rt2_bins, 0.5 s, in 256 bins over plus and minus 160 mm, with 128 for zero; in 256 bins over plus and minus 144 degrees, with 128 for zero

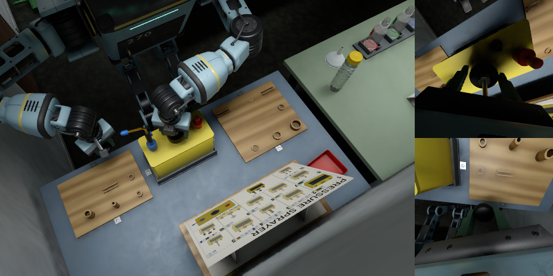R 379 -329 162, 0 2 -100, 32 -95 -2, 40. L 470 -102 214, 0 0 -100, 63 77 0, 67. Base. Camera 895 -215 1141, -35 20 -92, 49 87 0

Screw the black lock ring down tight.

0 128 128 128 128 128 128 183 127 128 128 128 128 170 144 128 128 128
